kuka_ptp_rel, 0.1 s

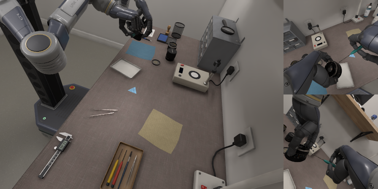R joints 19 80 -76 112 23 -91 62, 518 -1 256, 46 -4 -89, 86 27 44, 0, tips 18 35 107, 19 54 109, 7 45 64, -10 43 57, -22 42 52. L joints 35 68 -51 100 62 -101 55, 496 107 220, -23 -36 -91, -97 0 25, 55, tips 16 -14 124, 24 -83 125, 5 -84 125, -10 -43 56, -22 -42 51. Torso joints 539. Camera 685 -605 596, -8 65 -75, 94 30 16

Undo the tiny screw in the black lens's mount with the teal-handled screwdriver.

R: PTP_REL {A1 -0.47, A2 -0.03, A3 -0.08, A4 -0.28, A5 -0.19, A6 -0.11, A7 0.15}
L: GRIP(40.1)
